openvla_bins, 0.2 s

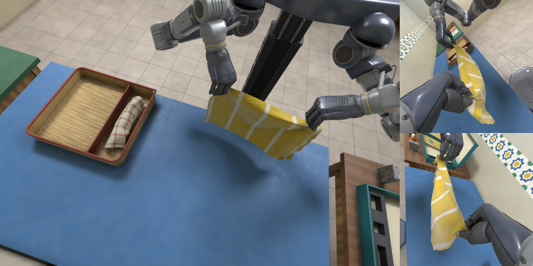R 71 -144 640, -9 45 89, 45 82 -36, 0, tips 16 38 125, 21 51 126, 5 46 125, -13 47 122, -27 49 109. L 363 -45 620, -9 44 89, 96 27 -3, 0, tips 14 -37 125, 21 -50 125, 4 -48 126, -13 -47 122, -28 -49 109. Base. Camera 817, 9 -44 -89

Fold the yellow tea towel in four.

128 128 128 128 128 128 0 128 128 128 128 128 128 128 128 128 128 128 128 128 128 128 128 128 128 128 128 128 0 128 128 128 128 128 128 128 128 128 128 128 128 128 128 128 128 128 128
